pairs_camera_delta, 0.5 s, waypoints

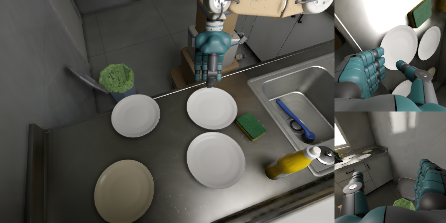R -402 -754 1049, -19 92 -33, -94 -7 33, 156, tips 0 -96 181, 43 93 184, 14 93 184, -14 93 184, -43 93 184. L 165 -132 742, 3 84 54, -8 54 -84, 31, tips 0 30 180, 43 -27 184, 14 -27 184, -14 -27 184, -43 -27 184. Camera 673, -7 -50 -86

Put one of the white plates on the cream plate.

R: position x=+0 y=+0 z=+0 rotation rx=+0.0 ry=+0.0 rz=+0.0 | L: position x=+16 y=-3 z=+20 rotation rx=+1.2 ry=-0.7 rz=-2.0 grip=-1 thumb thumb_x=+0 thumb_y=+0 thumb_z=+1 index index_x=+0 index_y=+0 index_z=+0 middle middle_x=+0 middle_y=+0 middle_z=+0 ring ring_x=+0 ring_y=+0 ring_z=+0 little little_x=+0 little_y=+0 little_z=+0
